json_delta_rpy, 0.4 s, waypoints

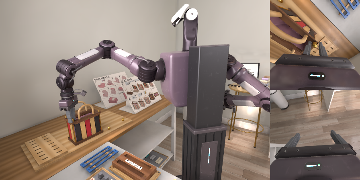R 322 -477 -5, 40 -55 -73, -81 -59 0, 110. L 95 651 171, 0 0 -100, -96 28 0, 26. Base. Camera -743 419 542, 95 -14 -27, -16 -98 -6

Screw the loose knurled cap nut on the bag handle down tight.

{"right": {"position": {"x": 0.1, "y": -0.2, "z": -0.1}}, "left": {"position": {"x": 0.2, "y": 0.2, "z": 0.1}, "rotation": {"roll": 0.0, "pitch": 0.1, "yaw": 52.2}}}
